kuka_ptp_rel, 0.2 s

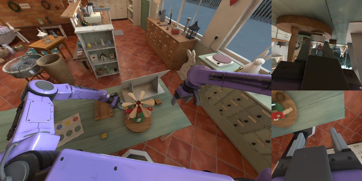R joints 142 45 38 118 -40 -79 55, 441 -210 1068, 0 0 -100, 32 -95 0, 70. L joints 95 43 36 88 19 -48 65, 471 147 853, -6 -81 -59, 100 -7 0, 36. Torso joints 820. Base. Camera 125 10 1530, 62 8 -78, 13 -99 0

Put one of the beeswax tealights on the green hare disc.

R: PTP_REL {A1 -0.06, A2 -0.07, A3 0.03, A4 -0.09, A5 0.03, A6 0.00, A7 -0.02}
L: PTP_REL {A1 -3.01, A2 -1.02, A3 2.73, A4 -1.15, A5 1.97, A6 -0.31, A7 -1.39}
L: GRIP(30.4)
